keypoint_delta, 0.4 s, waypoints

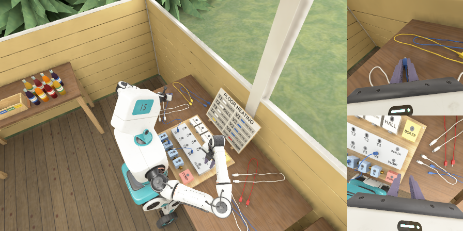R 117 1159 486, -12 99 -4, 68 5 -74, 30. L -140 1366 1259, 29 64 71, 92 0 -38, 15. Base. Camera 1383, -7 80 60, 100 8 0

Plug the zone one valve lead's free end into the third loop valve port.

R554490397564509474584483503 L501501500487500505514501494 B500500500
